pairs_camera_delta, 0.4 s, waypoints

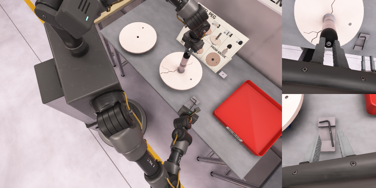R 327 91 1010, 51 -33 80, 77 59 -25, 36. L 280 -249 931, 3 34 94, 60 74 -29, 18. Base. Camera 1086, -3 -34 -94

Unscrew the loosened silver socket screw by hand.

R: position x=+0 y=-1 z=+0 | L: position x=+0 y=-1 z=+0 rotation rx=+0.3 ry=+3.2 rz=+8.5 grip=-15 | base forward=+0 left=+0 turn_left=+0.0
